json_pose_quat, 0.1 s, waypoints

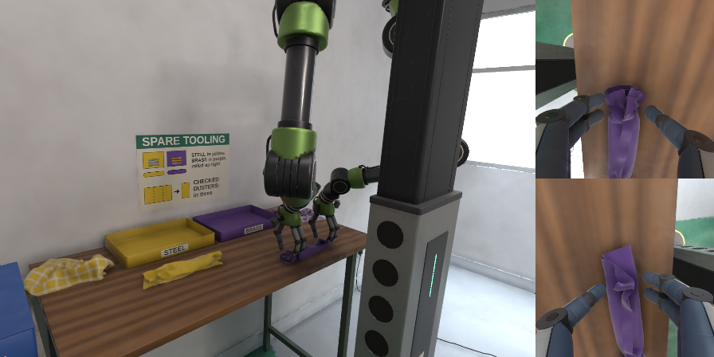R 271 -151 887, -5 0 -100, -100 0 5, 48, tips 0 -33 146, 12 32 146, -12 32 147. L 269 35 887, -5 -1 -100, 100 0 -5, 51, tips 0 35 145, 12 -33 147, -12 -34 146. Base. Camera -430 777 1344, 73 -66 -21, -66 -75 4
{"right": {"position": [0.271, -0.151, 0.887], "rotation": [0.019, 0.707, -0.707, -0.019], "gripper": 0.048, "thumb": [0.000, -0.033, 0.146], "index": [0.012, 0.032, 0.146], "middle": [-0.012, 0.032, 0.147]}, "left": {"position": [0.269, 0.035, 0.887], "rotation": [0.017, -0.706, -0.708, 0.021], "gripper": 0.051, "thumb": [0.000, 0.035, 0.145], "index": [0.012, -0.033, 0.147], "middle": [-0.012, -0.034, 0.146]}, "base": [0.000, 0.000, 0.000]}

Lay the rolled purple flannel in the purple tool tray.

{"right": {"position": [0.271, -0.151, 0.886], "rotation": [0.017, 0.703, -0.711, -0.020]}, "left": {"position": [0.269, 0.034, 0.886], "gripper": 0.053, "index": [0.012, -0.035, 0.147]}}
